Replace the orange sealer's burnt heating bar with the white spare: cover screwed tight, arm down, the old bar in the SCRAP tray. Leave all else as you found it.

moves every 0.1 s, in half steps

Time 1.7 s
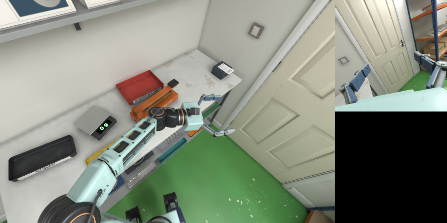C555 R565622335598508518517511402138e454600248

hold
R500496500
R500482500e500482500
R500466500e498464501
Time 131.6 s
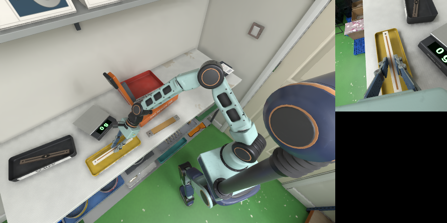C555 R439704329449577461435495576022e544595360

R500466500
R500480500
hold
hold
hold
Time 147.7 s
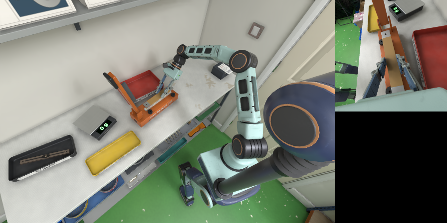C555 R498686414455576453428500569035e584599386

R494512506
R499510503
R500502500
hold
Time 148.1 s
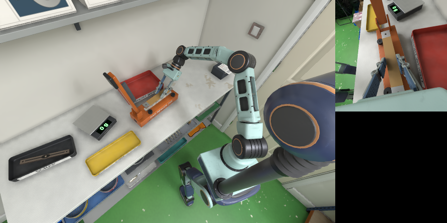C555 R497687415455576453428500570035e584600387

hold
R500500500
R500504500
R502508499
R501510497
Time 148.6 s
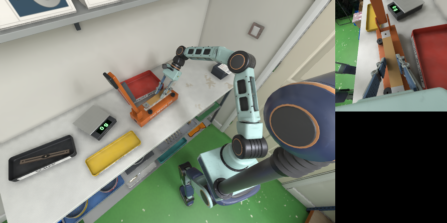C555 R497688415455576453428500570035e584600387

R500510500e505504502
R500510500502500499500e503506503
R500508500e503504503
R500508500
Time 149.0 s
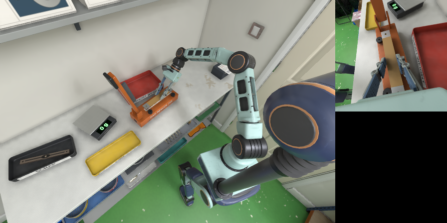C555 R497690415455577454428500570035e584601387

R501508502
R500510500
R500508500
R500508500
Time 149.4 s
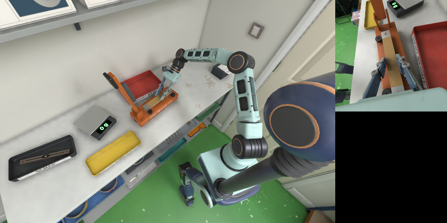C555 R497692415455577454428500570035e584602388

R500510500
R500510500
R500508500
R500504500
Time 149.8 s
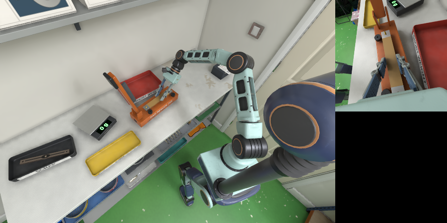C555 R497694415455577454428500570035e584603389

hold
hold
R500504500500500500519
hold
R500502500
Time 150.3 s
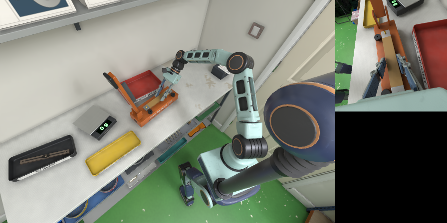C555 R497695415455577454428500570044e584603389

hold
hold
hold
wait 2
R503484503500500500490
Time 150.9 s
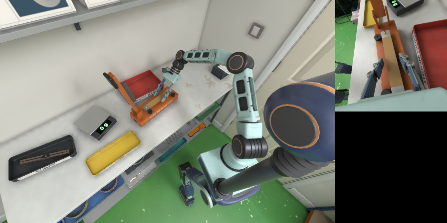C555 R497695415455577454428500570054e584603389

R506466506
R510448509500498500500
R514444510501494497500
R516458509507480495500
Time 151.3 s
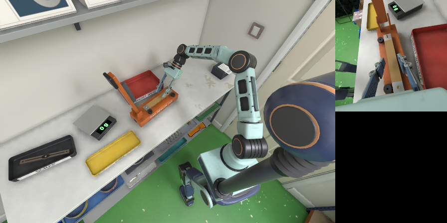C555 R500685417456577454427500568044e584600386

R519474506514466493500
R522488507520452491500
R526492508524442489500
R529494509528436488500
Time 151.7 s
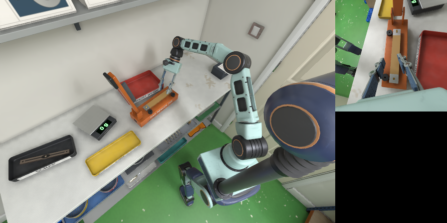C555 R504681418477586454408496539044e577601386

R531494508528436490500
R531496508530432494500
R531498510532430499500e502470476
R532502512534426505500e522458471
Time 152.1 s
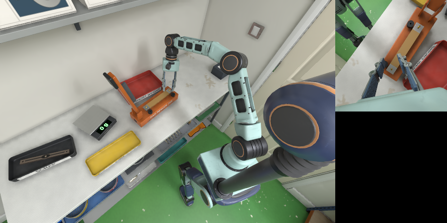C555 R511680421500595470401497488044e573597381

R534504511533426509500e535450466
R529506509531430510500e540450464
R524504508527438510500
R520504508520452508500
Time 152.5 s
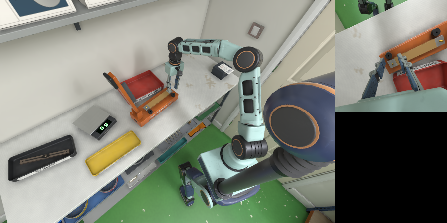C555 R517681423502600493421498439044e582586374

R515502505512470504500
R505502502507486502500
R500500500
hold
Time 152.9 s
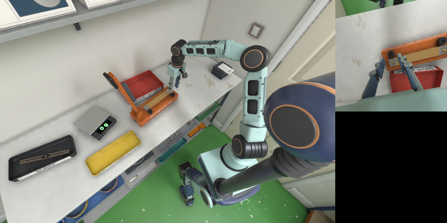C555 R519681424500600500430500428044e585584371

hold
R500518500
R500538500
R501556502
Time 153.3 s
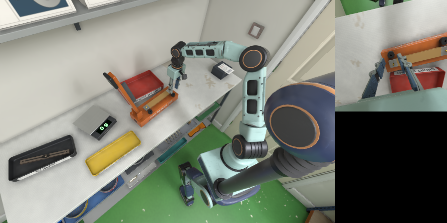C555 R519685424500600500430500429044e584585373

R500562500
R500554500
R500540500
R499518498
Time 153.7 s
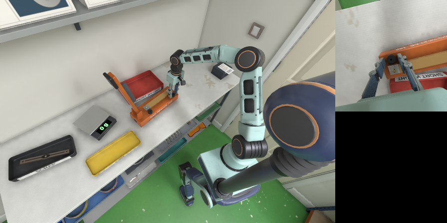C555 R519696424500600500430500429044e583588376

R500506500
hold
hold
R500500500500500500478
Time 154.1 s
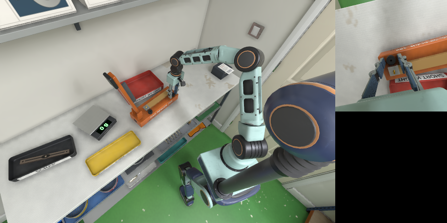C555 R519698424500600500430500429044e583588376

hold
hold
hold
R500498500
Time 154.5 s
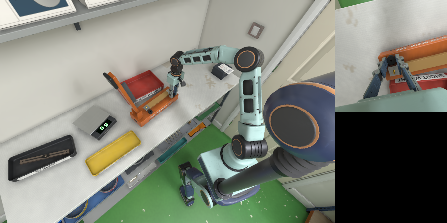C555 R519698424500600500430500429029e583588376

R500488500
R500476500
R500464500
R500458500
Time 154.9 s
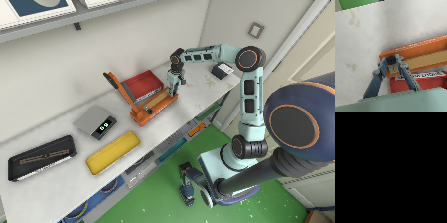C555 R519694424500600500430500429029e583587375

R500462500
R499474498
R500488500
hold
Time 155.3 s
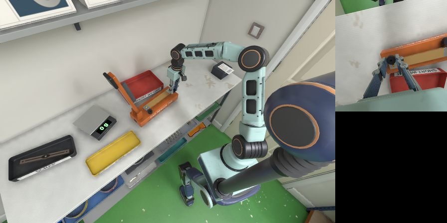C555 R519687424500600500430500429029e584585373

hold
hold
R492500507
R485502516e494518519
